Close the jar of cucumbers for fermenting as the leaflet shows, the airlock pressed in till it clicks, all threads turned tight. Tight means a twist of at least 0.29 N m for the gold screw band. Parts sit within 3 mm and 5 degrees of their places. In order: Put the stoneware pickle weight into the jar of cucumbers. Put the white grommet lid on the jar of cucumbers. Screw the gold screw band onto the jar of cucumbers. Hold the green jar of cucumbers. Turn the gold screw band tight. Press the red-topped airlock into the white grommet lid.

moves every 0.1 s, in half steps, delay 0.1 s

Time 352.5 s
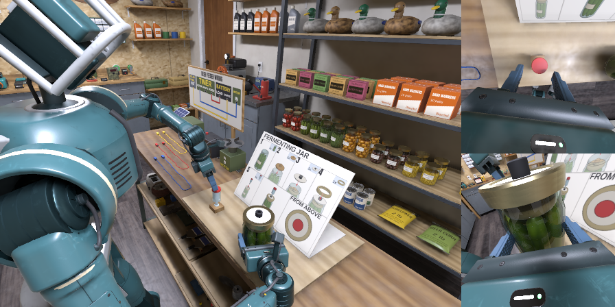C526 R526645400486517598599500514091e473630302 L490641455527596508529500404058e425576506

L519546504
L514538503
L509528503
L504516502
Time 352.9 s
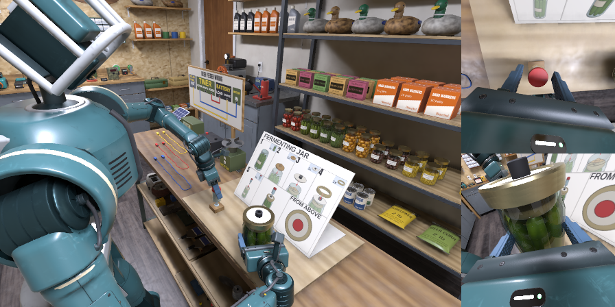C526 R526645400486517598599500514091e473630302 L493649456527596508529500404058e427579504

hold
hold
L500500500500500500460
L500500500500500500460
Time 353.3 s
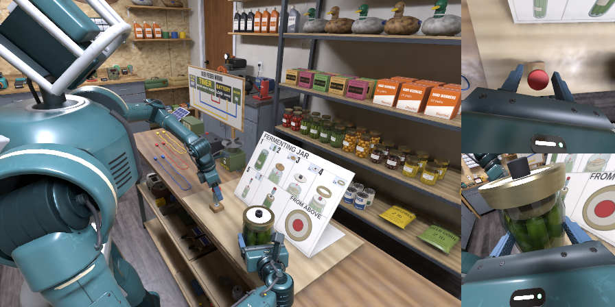C526 R526645400486517598599500514091e473630302 L494650456527596508529500404055e427579504

L500500500500500500460
L500500500500500500460
L500500500500500500463
hold
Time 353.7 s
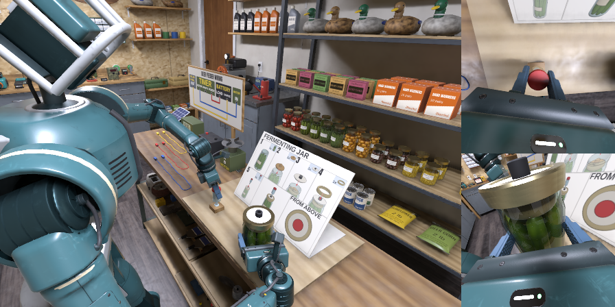C526 R526645400486517598599500514091e473630302 L494650456527596508529500404034e427579504

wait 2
L500476500
L501454497
L509446482500506500500
L517450464500512500500e532486493
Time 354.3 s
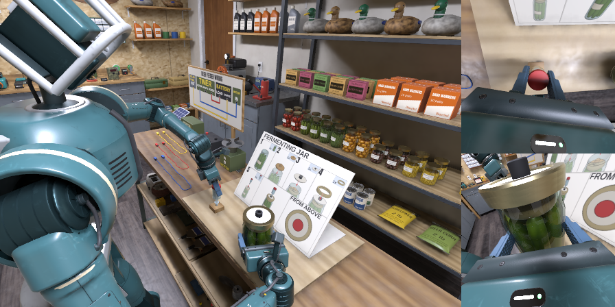C526 R526645400486517598599500514091e473630302 L494644456527596508528500404034e427577505

L530446444500518500500e553486486
L537440429500522500500e569486478
L543438420500526500500e580484468
L543436418498526501500
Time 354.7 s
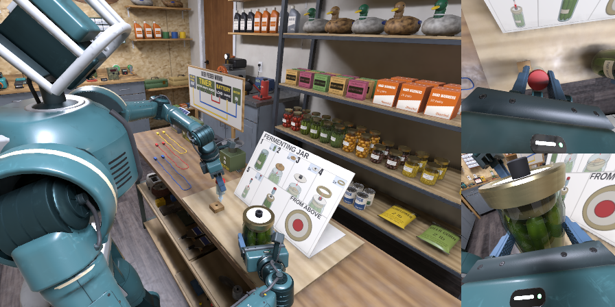C526 R526645400486517598599500514091e473630302 L500632444528596505515500401034e441574501

L545434417498526501500
L543436418500528500500
L543436418499528498500
L542436416499526498500
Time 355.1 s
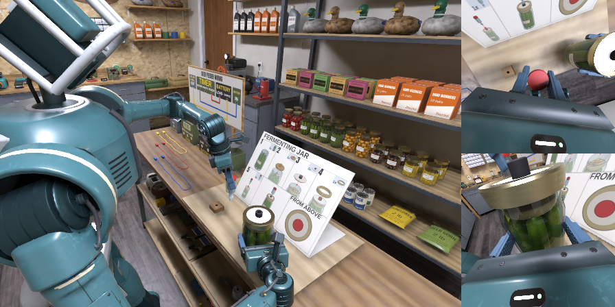C526 R526645400486517598599500514091e473629302 L509619427528596499495500400034e457570491

L541434417500526500500
L540436420500526500500
L535444431500524500500
L528456445497518499500
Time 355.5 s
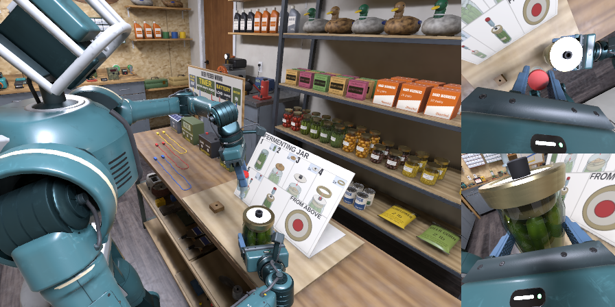C526 R526645400486517598599500514091e473629302 L517606410528596494476500403034e469564479

L516476470499510498500
L506492491
L502500499500500500500
hold
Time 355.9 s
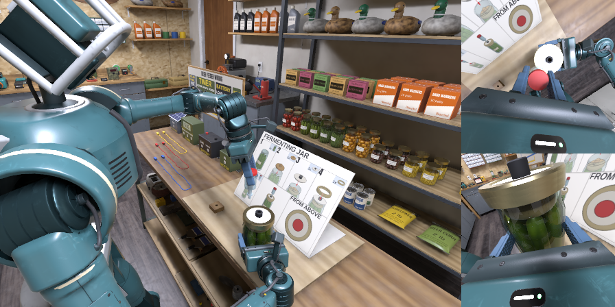C526 R526645400486517598599500514091e473629302 L520601404528596491470500405034e472562476

L500500500
L502500499
L509502484
L517504464
